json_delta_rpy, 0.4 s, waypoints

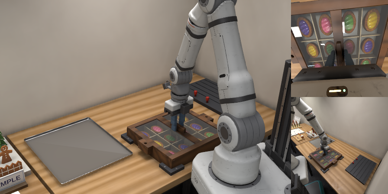R 121 -353 67, 1 0 -100, -93 -37 -1, 28. Base. Camera 611 861 869, -25 -85 -46, -96 28 1

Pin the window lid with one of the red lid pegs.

{"arm": {"position": {"x": -11.2, "y": -10.9, "z": 38.2}, "rotation": {"roll": 0.2, "pitch": 0.2, "yaw": 0.1}, "grip": 0.24}, "base": {"forward": -0.2, "left": 0.0, "turn_left": 0.0}}
